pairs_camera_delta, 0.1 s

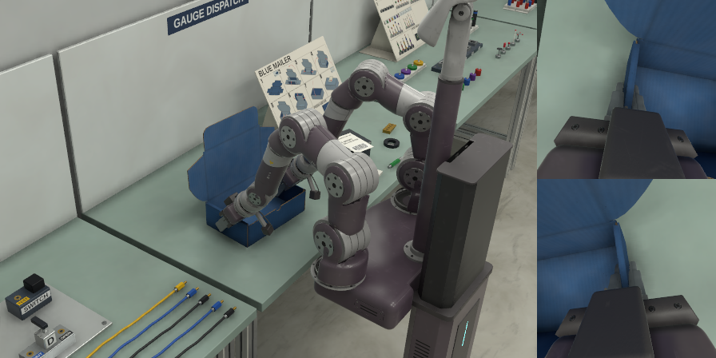R 33 31 2111, -46 46 76, 67 -38 64, 12. L -125 125 1955, -49 42 77, 67 -39 64, 14. Base. Camera 1174, 2 -85 -53

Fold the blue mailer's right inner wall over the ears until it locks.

R: position x=+0 y=+2 z=+3 rotation rx=+0.0 ry=-0.3 rz=+0.4 grip=-3 | L: position x=+0 y=+6 z=+2 rotation rx=+0.5 ry=-0.3 rz=+0.7 grip=-3 | base forward=+0 left=+0 turn_left=+0.0
